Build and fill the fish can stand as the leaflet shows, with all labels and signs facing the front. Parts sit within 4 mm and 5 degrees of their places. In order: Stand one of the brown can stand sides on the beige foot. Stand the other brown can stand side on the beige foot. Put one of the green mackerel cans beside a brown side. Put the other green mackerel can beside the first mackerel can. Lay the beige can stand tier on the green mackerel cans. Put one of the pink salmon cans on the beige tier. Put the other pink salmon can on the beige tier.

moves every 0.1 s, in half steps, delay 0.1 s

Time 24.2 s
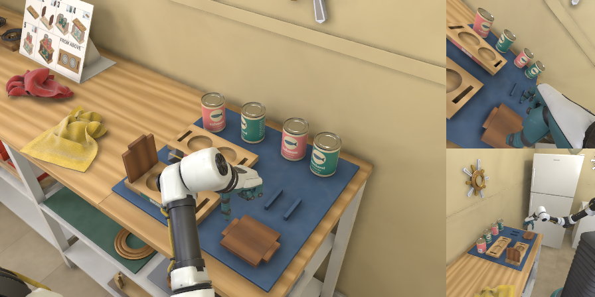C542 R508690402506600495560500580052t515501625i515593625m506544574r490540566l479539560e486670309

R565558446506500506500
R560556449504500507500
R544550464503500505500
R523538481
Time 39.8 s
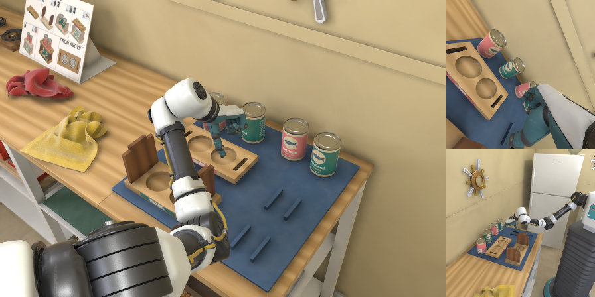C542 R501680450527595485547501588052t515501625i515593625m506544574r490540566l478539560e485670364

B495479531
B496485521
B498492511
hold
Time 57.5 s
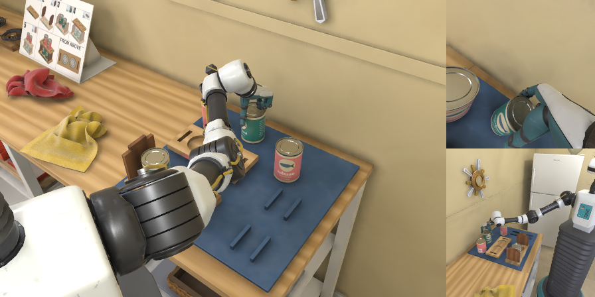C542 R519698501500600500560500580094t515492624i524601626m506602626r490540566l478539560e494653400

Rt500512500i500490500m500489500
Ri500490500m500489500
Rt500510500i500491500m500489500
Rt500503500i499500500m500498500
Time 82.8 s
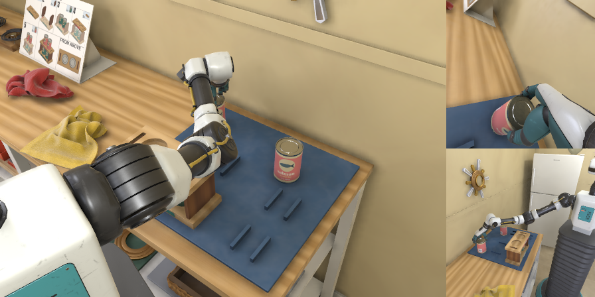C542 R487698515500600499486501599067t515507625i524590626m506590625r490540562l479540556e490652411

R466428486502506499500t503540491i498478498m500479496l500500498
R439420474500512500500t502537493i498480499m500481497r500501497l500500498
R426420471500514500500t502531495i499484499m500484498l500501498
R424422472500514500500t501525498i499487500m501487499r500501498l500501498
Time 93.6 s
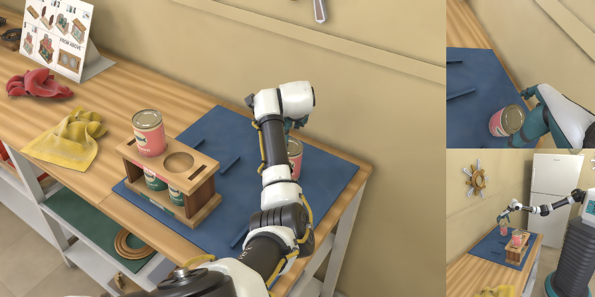C542 R539685458500600500514500599095t515492624i524602626m506602625r490541566l478539560e524653356

R502502496502500499500
R498496497
hold
R498498497
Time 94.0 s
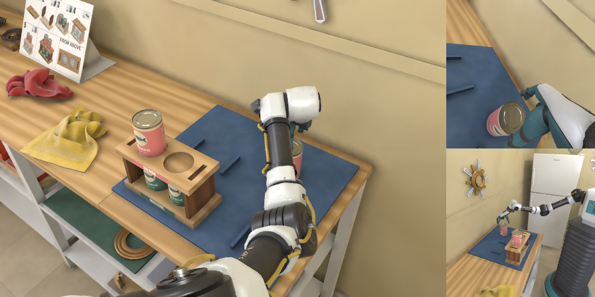C542 R541687458500600500512500599095t515492624i524602626m506602625r490541566l478539560e524653356

R498510497
R498522497
R498530497
R498532497
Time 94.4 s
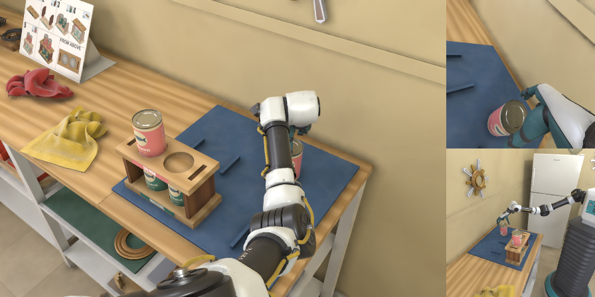C542 R541691458500600500512500599095t515492624i524602626m506602625r490541566l478539560e524654356

R498530497
R498522497
R498510497
hold
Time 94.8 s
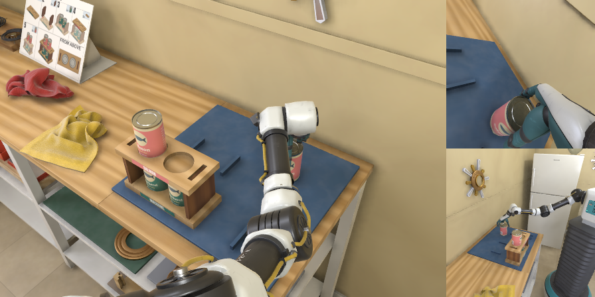C542 R541698458500600500512500599095t515492624i524602626m506602625r490541566l478539560e522655356

hold
Rt500506500i500496500m500494500
Rt500512500i500490500m500488500
Rt500511500i500490500m500488500
R500496496t500510499i500491499m500489500
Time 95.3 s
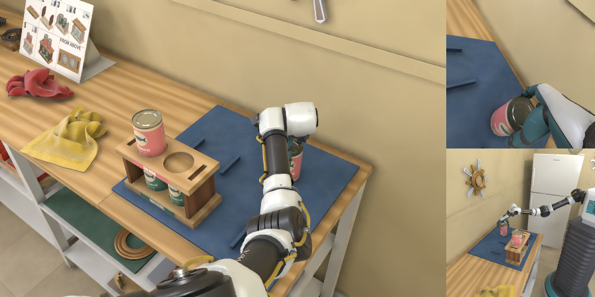C542 R541698458500600500512500599079t515500625i524595626m506594625r490541566l478539560e522655355

Rt500505500i500497500m500495500
Rt500501500i500496500m500501500
Rt500516500i499494501m500493500r500500499l501501499
Rt501533496i499486500m500485498r500500497l501500497
R498492497t502546491i498480499m500478496
R499474498r500500497l501500497
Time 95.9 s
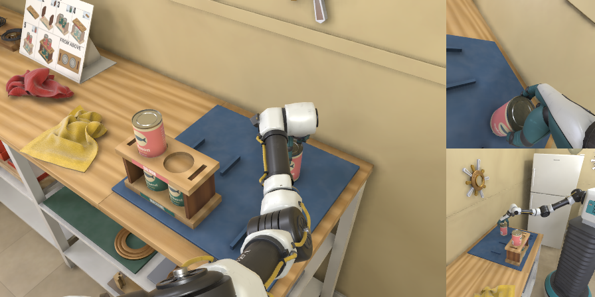C542 R541698458500600500512500599068t516505624i524589626m506589625r490541565l479539559e522655355

R499448498500502500500t502543491i498479498r500500497l501501497
R497414499502506499500t502540492i498480499
R495394496502508499500t502537493i498482499m500481497r500500497l500500498
R489386493500508500500t502533494i499485499m500484497r500500497l500500498
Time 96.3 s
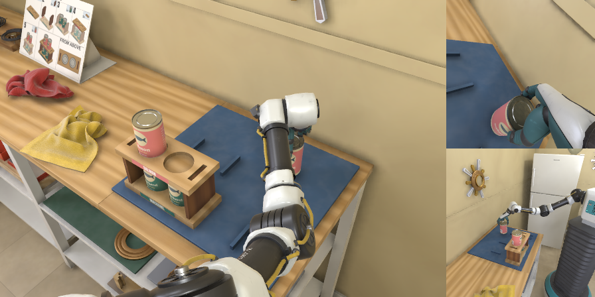C542 R541689458500600500514500599067t515507625i524589626m506589625r490541562l479540555e524654356

R477392489500508500500t502528496i499487499m500486498l500500498
R453408482500510500500t501525498i499489500m500487499r500501497l500501498
R431424476500512500500t501521498i499491500m500489499l500501498
R416446470500512500500t501517499i499493500m500491499r500501498
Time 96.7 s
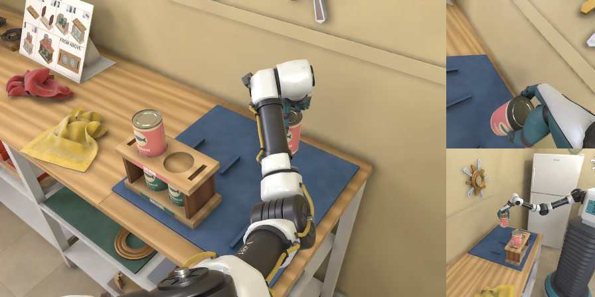C542 R536668457500600500521500598068t515506624i524589625m506590625r490541559l479540553e523650359

R405462464500512500500t501516499r500501498l500501499
R403472464498512501500t501523498i499489500m500487498
R401474465498512501500t501529497i498486500m500485498r500502499
R401476465500512500500t502532496i498485500m500483498
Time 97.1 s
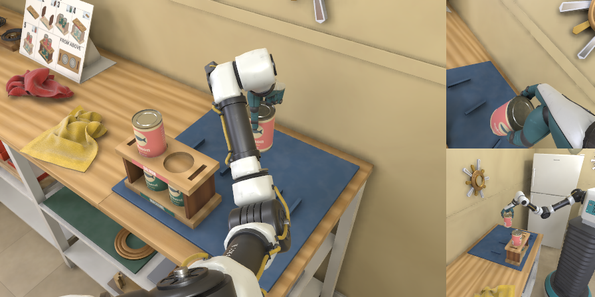C542 R517660450500600500530500595068t516506624i524589625m506590625r490542556l478541551e512655360

R399476466500510500500
R399474466500510500500m500483497
R401472465500512500500t501532495i499484499
R403474464498512501500
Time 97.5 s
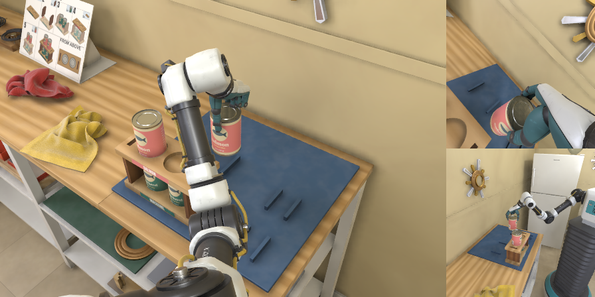C542 R496655443500600501538499592068t516506625i524589626m506589625r490543556l478541551e492659360

R403476464498512501500
R406486466499510498500
R416500470499510498500t501531496i498486500m501485498
R448516480500506500500t501529496i498487500
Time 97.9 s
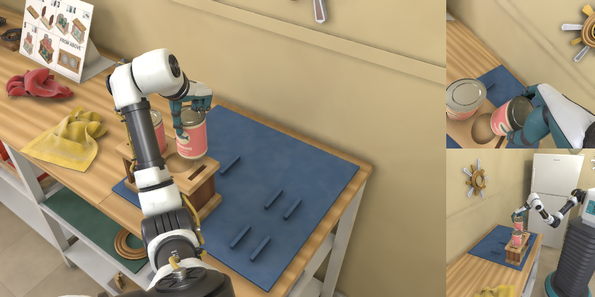C542 R475652436500600500546500589067t516506625i524589625m506589625r490543556l478541551e471658357

R480528491t501528497m501486498
R498520497t500527497i499488500m500486498
hold
Ri499487500
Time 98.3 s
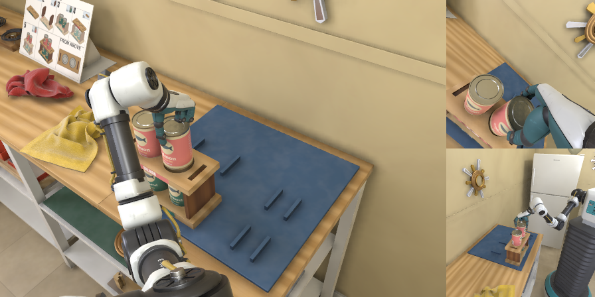C542 R468658434500600500549500587068t516506625i524589626m506589625r490543556l478541551e465661353

hold
hold
Rt501528497
R500496496
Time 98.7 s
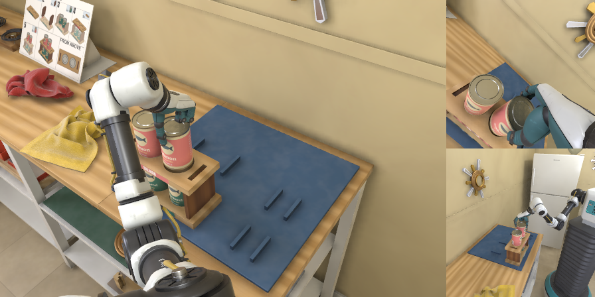C542 R468658434500600500549500587068t515506625i524589626m506589625r490543556l478541551e465661353

R501498497
R499500498499502498500t501529496i498486500m500485498
R498500497t502531496
R496502498
